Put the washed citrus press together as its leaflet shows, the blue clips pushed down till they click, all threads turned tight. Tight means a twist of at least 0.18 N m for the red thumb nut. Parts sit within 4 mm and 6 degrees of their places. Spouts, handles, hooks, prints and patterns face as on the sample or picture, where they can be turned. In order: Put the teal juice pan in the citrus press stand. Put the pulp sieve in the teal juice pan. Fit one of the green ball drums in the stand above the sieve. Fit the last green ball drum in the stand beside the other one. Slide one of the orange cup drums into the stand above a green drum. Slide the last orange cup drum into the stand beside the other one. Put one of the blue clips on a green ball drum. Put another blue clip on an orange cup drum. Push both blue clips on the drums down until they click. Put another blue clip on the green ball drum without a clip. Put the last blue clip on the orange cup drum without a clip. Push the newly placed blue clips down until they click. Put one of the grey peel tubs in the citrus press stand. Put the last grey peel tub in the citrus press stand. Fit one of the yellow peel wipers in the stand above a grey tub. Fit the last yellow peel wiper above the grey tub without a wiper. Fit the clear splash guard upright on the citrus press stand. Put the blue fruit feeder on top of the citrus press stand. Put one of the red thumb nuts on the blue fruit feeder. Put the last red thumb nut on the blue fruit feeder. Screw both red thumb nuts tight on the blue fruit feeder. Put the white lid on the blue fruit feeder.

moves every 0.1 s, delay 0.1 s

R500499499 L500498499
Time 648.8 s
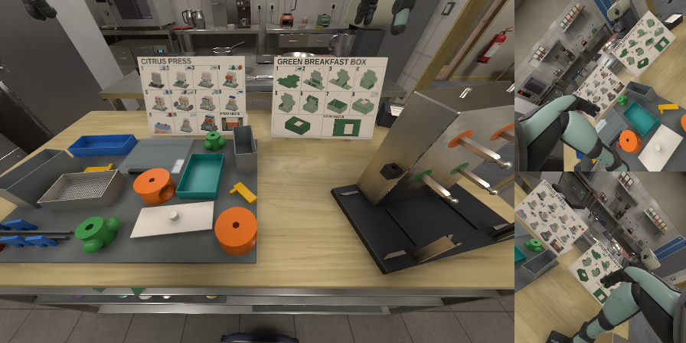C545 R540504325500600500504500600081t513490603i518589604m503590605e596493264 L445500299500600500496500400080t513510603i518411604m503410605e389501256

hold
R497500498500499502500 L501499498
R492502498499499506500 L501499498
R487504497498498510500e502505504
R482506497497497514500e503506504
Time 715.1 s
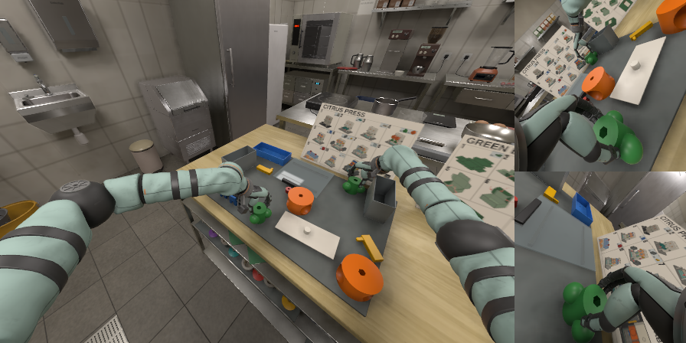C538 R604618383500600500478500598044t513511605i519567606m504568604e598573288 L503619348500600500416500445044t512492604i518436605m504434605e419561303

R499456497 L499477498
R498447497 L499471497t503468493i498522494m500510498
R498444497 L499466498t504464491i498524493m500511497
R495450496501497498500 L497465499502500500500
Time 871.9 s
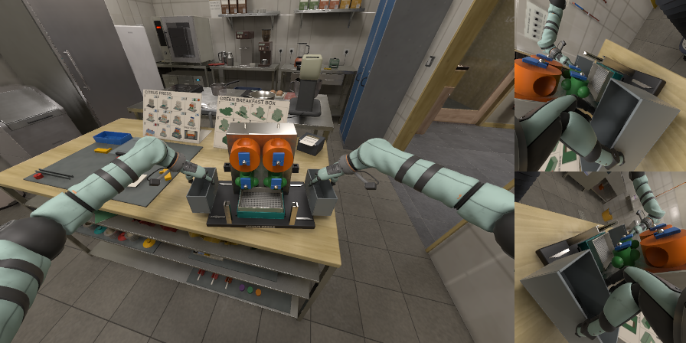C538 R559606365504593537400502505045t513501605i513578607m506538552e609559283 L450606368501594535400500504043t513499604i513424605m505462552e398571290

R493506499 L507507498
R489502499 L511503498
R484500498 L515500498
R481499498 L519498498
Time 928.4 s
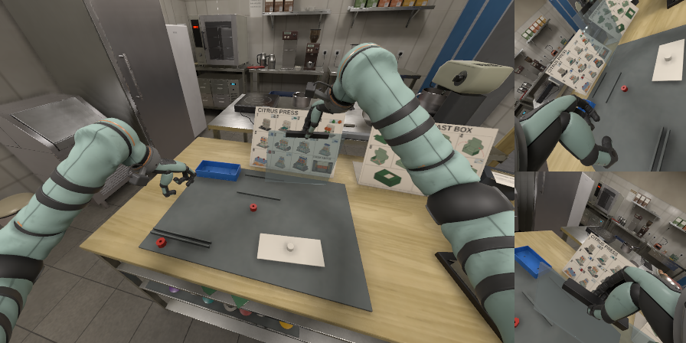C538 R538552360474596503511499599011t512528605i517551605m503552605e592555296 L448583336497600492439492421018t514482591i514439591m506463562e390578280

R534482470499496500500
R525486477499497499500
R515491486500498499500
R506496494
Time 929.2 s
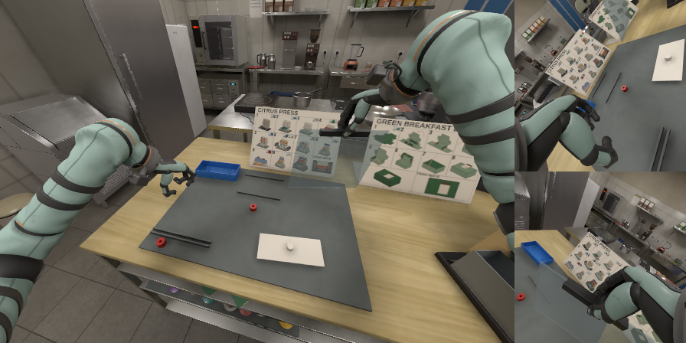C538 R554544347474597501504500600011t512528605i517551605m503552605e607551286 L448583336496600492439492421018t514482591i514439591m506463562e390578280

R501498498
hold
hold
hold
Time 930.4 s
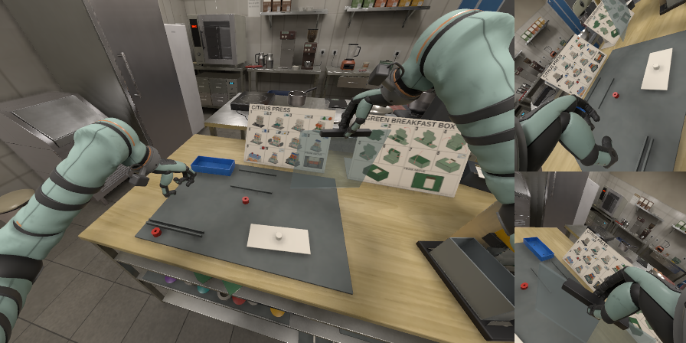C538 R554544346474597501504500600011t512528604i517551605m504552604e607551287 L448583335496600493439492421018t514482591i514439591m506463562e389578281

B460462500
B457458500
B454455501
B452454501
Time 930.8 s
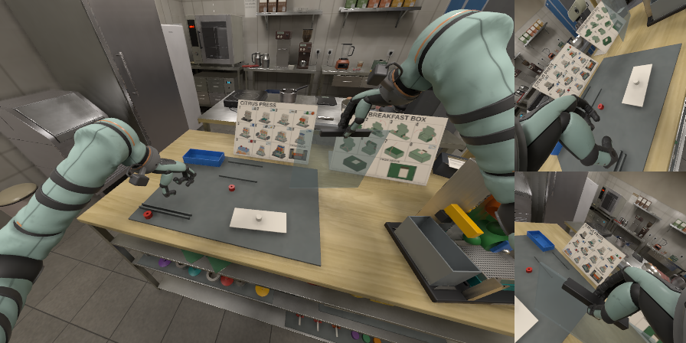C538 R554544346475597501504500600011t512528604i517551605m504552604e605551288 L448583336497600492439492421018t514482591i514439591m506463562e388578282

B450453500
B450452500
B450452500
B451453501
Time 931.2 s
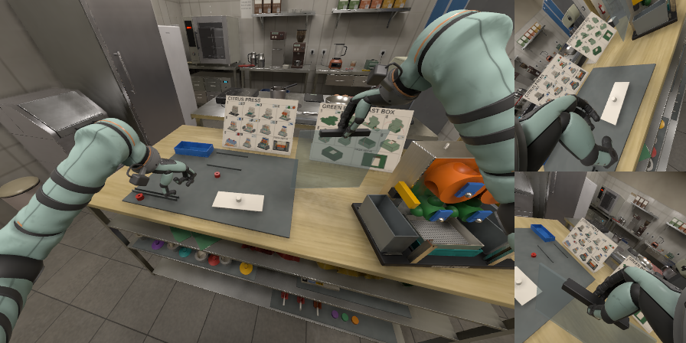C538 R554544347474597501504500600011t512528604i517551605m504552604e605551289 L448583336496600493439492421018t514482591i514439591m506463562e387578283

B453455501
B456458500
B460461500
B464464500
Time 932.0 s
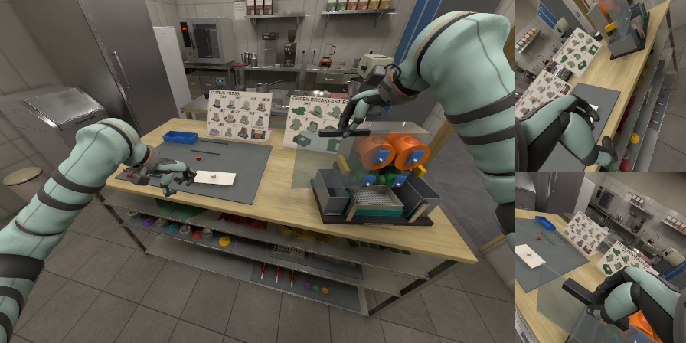C538 R554545347474597501504500600011t513528604i517551605m504552604e605551288 L448583337496600493439492421018t514482591i514439591m506463562e388578282

B490491500
B496496500
B500495500
B500487500
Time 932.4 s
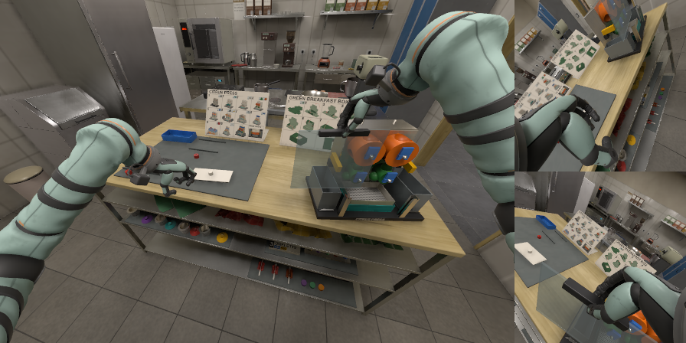C538 R554544347474597501504500600011t513528604i517551605m504552604e606551287 L448583337496600493439492421018t514482591i514439591m506463562e390578281

B499477500
B498468500
B497459500
B497452501
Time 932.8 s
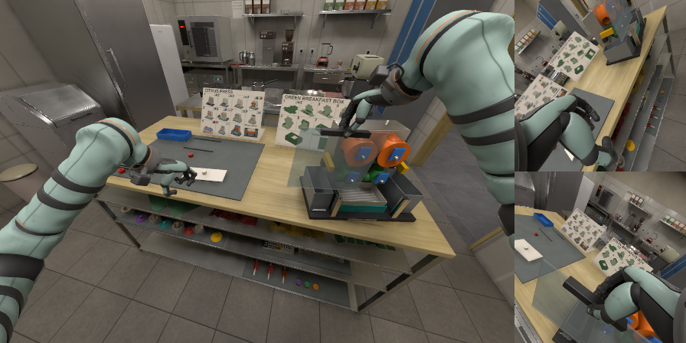C538 R555544347475597501504500600011t513528604i517551605m504552604e607551286 L449583336497600492439492421018t514482591i514439591m506463562e389578280

B497446501
B496441500
B496436500
B496434501
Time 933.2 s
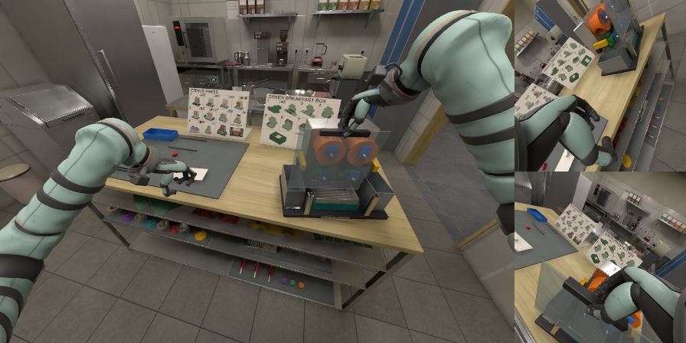C538 R554544347475597501504500600011t513528604i517551605m504552604e604551286 L448584336497600492439492421018t514482591i514439591m506463562e387578280

B496433501
Rt501514496m499496499 B495433500
B495434500
B496437500
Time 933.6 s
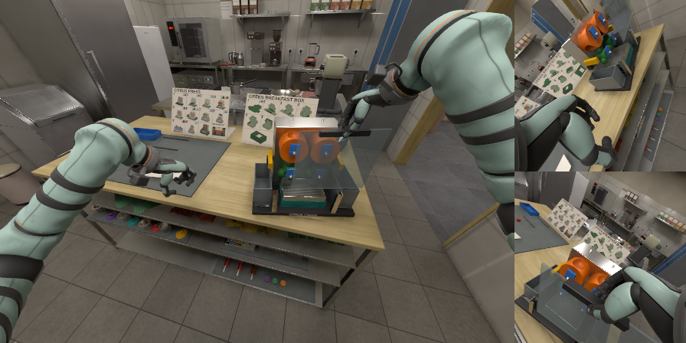C538 R554544347474597501504500600011t513528605i517551605m503552604e603551287 L448583336496600492439492421018t514482591i514439591m506463562e386578281

B497442500
B497448501
B497454501
B497461500
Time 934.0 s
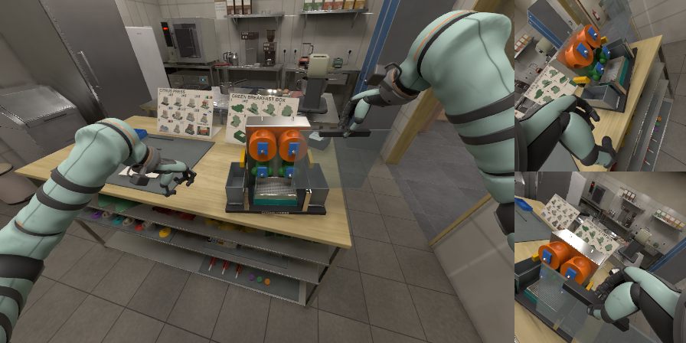C538 R554545347474597501504500600011t513528605i517551605m503552605e603551286 L448583336496600492439492421018t514482591i514439591m506463562e386578280

R496497498500500500500 B498470500
R497497498 B499479500
B499488500
hold
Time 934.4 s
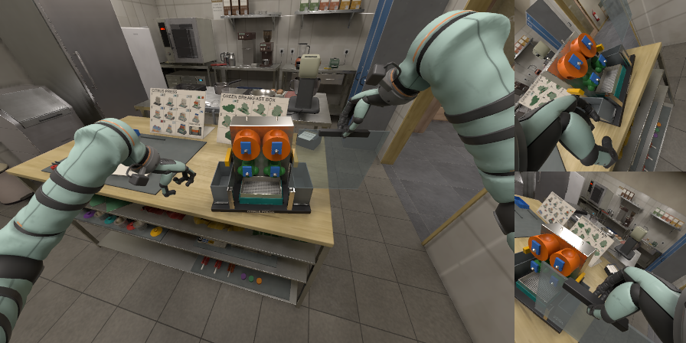C538 R553545347474596501504500600011t513528605i517551605m503552605e605551287 L447583336496600493439492421018t514482591i514439591m506463562e388578280

hold
hold
hold
hold
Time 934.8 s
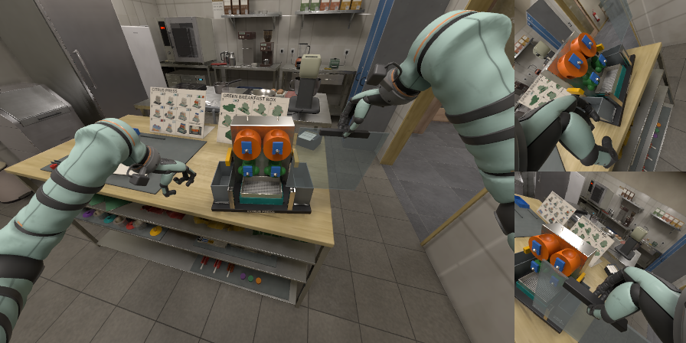C538 R554544347474597501504500600011t513528605i517551605m503552605e608551286 L448583336497600492439492421018t514482591i514439591m506463562e391578280

R501498499
R498498499t501512495
R496498499t501512496m501497498
R495499499t501511497i500491497m501497499
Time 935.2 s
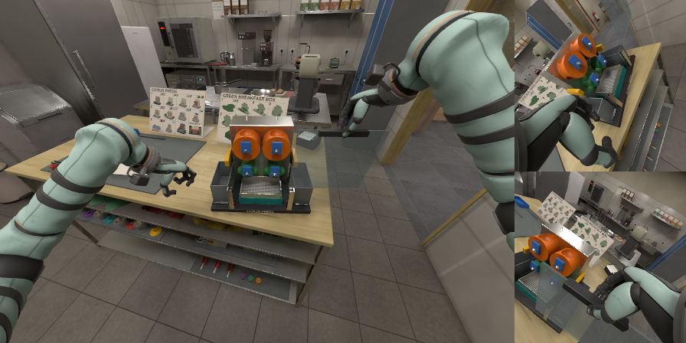C538 R553545347474597501504500600012t512527604i517551605m503552605e606551287 L448583336496600492439492421018t514482591i514439591m506463562e390578280

R493499500t501511497
R492499500i500492497
R491499500t501511497
R489499501500501500500
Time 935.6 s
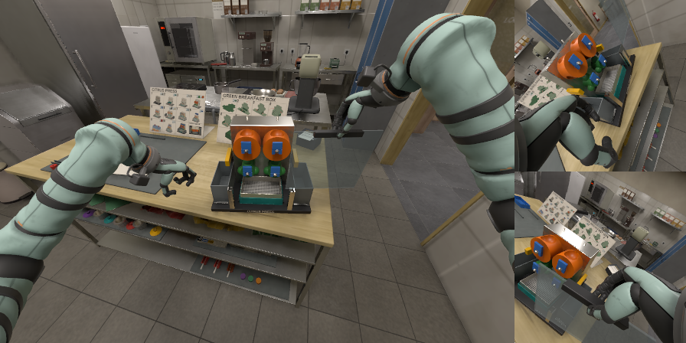C538 R550545348474597501504500600012t512527605i518551605m504552605e605551288 L448583336496600492439492421018t514482591i514439591m506463562e390578280

R487500501
R486501501
R487500501
R486500501
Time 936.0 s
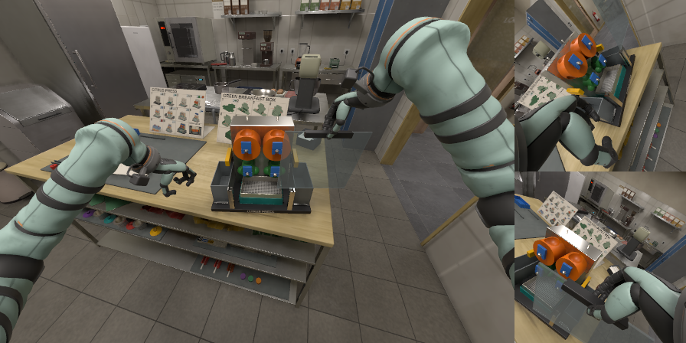C538 R544546349474597501505500600012t512527605i518551605m504552605e601550290 L448583336496600492439492421018t514482591i514439591m506463562e390578280

R486500501
R486500501501501501500e488504507
R486500502e486504508
R486500502500501500500
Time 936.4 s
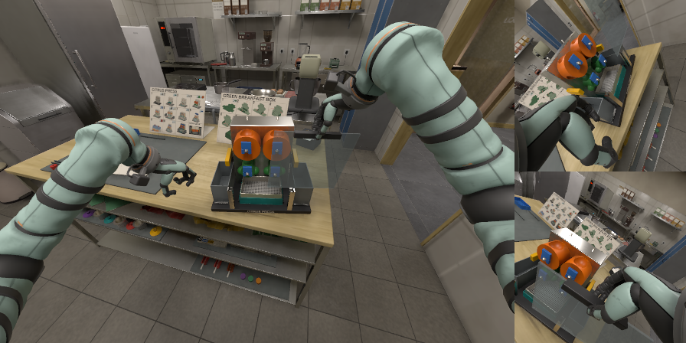C538 R538547350474596502506500600012t512527605i518551605m504552605e598551293 L448583336496600492439492421018t514482591i514439591m506463562e390578280

R486501501
R486501501
R486500501
R486500501
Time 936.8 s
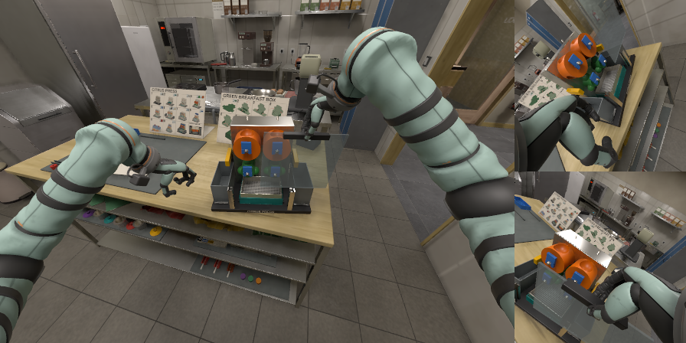C538 R532549352474597501506500600012t512527605i518551605m504552605e593551295 L448583336496600492439492421018t514482591i514439591m506463562e390578280

R486500501t502510497
R487500501500501500500
R487500501
R486500502
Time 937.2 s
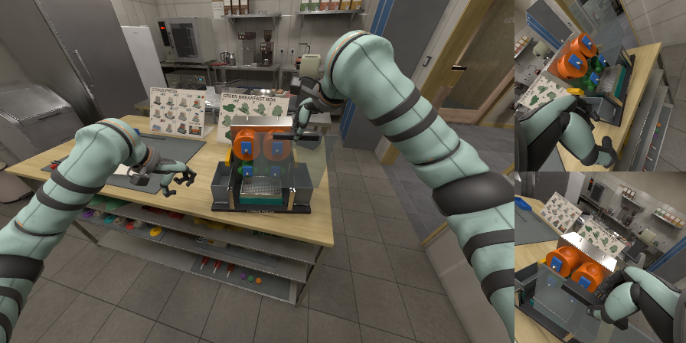C538 R526550353474597502507500600012t512527605i518551605m504552605e589550297 L448583336496600492439492421018t514482591i514439591m506463562e390578280

R486501502
R487501501501501500500e486504505
R486500501
R486500501
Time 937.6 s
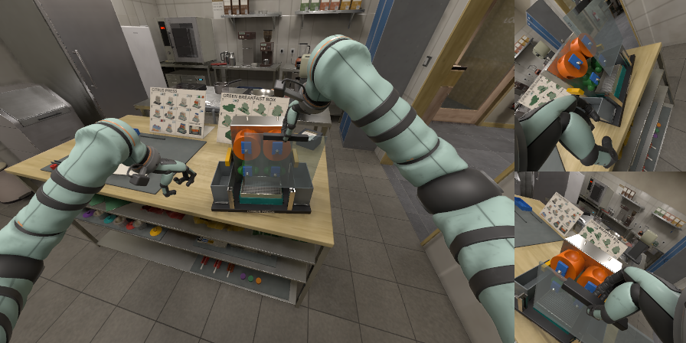C538 R519551354474597502508500600012t513527605i518551605m504552605e584550299 L448583336496600492439492421018t514482591i514439591m506463562e390578280

R487500501
R487500501
R487500501
R487500501500501501500
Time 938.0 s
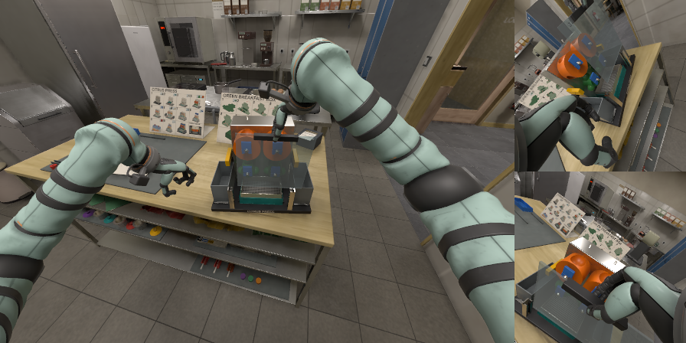C538 R513552356474597502508500600012t513527605i518551605m504552605e578550301 L448583336496600492439492421018t514482591i514439591m506463562e390578280

R489500501
R490500500
R491500500
R493499500
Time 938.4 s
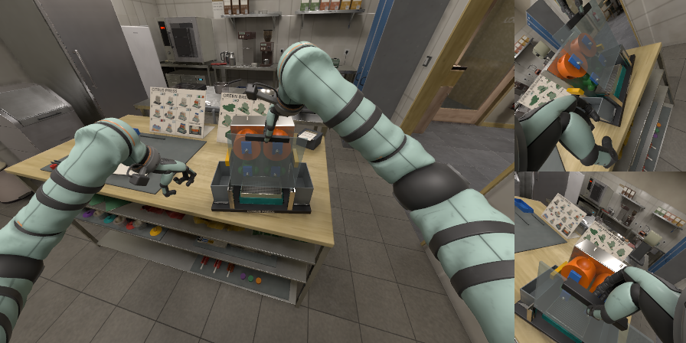C538 R507553357474596502509500600012t513527605i518551605m504552605e574550302 L448583336496600492439492421018t514482591i514439591m506463562e390578280

R495498500
R497498500
R498499499
R498498498
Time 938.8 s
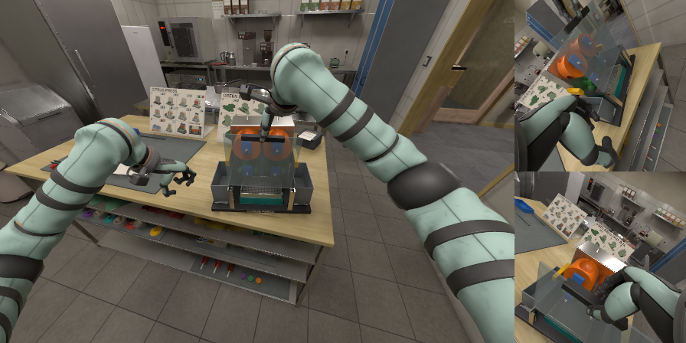C538 R505553357474596502509500600012t513527605i518551605m504552605e571549302 L448583336496600492439492421018t514482591i514439591m506463562e390578280

hold
Rt503511497i499493498
hold
hold
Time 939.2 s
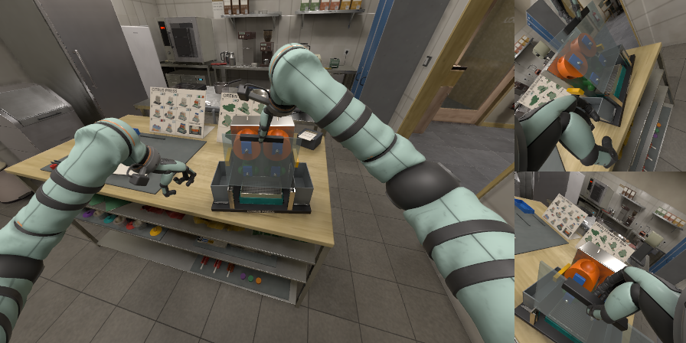C538 R504553357474596502509500600012t513527605i517551605m504552605e571549302 L448583336496600492439492421018t514482591i514439591m506463562e390578280

hold
R501498499
Rt500510497i500492497m500498499
R501498498
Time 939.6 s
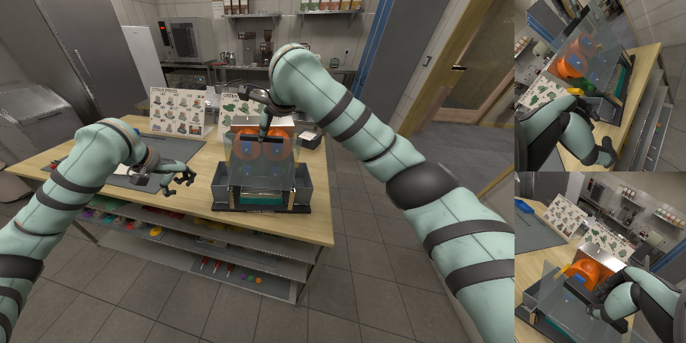C538 R504553357474596502509500600012t514527605i517551606m504552605e571549302 L448583336496600492439492421018t514482591i514439591m506463562e390578280

hold
hold
hold
hold
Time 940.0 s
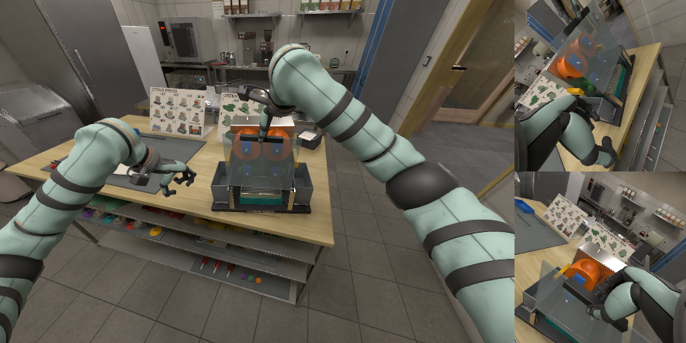C538 R504553357474596502509500600012t513527605i517551605m504552605e571549302 L448583336496600492439492421018t514482591i514439591m506463562e390578280

R502497499
hold
R503498499500499500500
R503498499500498500500
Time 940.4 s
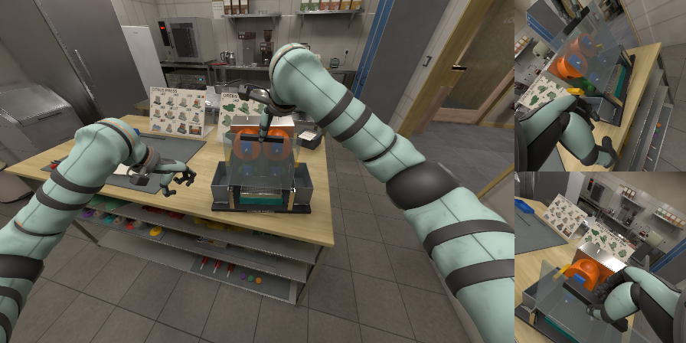C538 R504553358474596502509500600012t513527605i517551605m504552605e571549302 L448583336496600492439492421018t514482591i514439591m506463562e390578280

R503498499500498500500
R504498499500498500500
R504497499501498500500
R503497499501498500500
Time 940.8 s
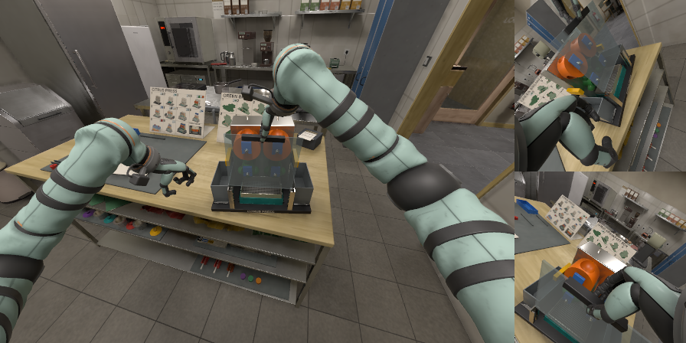C538 R505553358474597501506500600012t513527605i517551605m504552605e571550302 L448583336496600492439492421018t514482591i514439591m506463562e390578280

R503498499
R503498499500499500500
R503498499
R503498499500499500500
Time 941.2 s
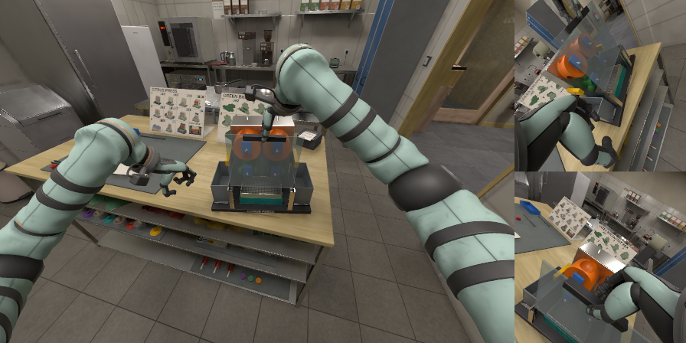C538 R506553358474597501503500600012t513527605i517551605m504552605e572550302 L448583336496600492439492421018t514482591i514439591m506463562e390578280

hold
hold
hold
hold
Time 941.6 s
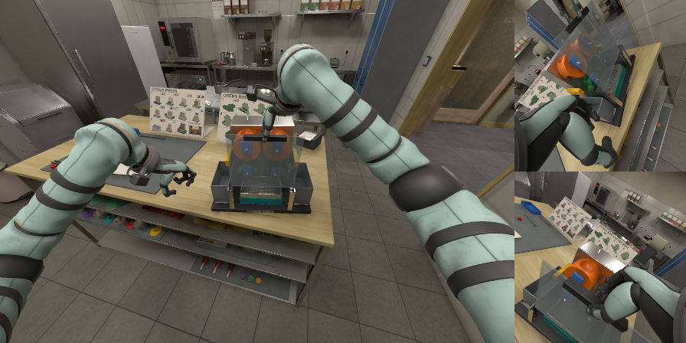C538 R507553358474597501503500600012t513527605i517551605m504552605e572551302 L448583336496600492439492421018t514482591i514439591m506463562e390578280

hold
hold
R500499497
R499502497500501500500
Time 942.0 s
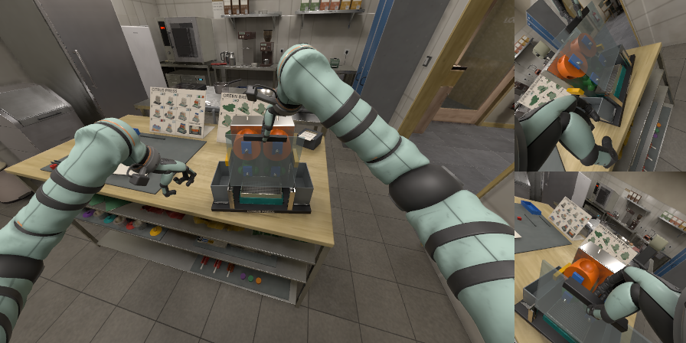C538 R507554358474597501503500600012t513527605i517551605m504552605e572551302 L448583336496600492439492421018t514482591i514439591m506463562e390578280

R500504497500502500500
R500504497
R501504498
R501504498
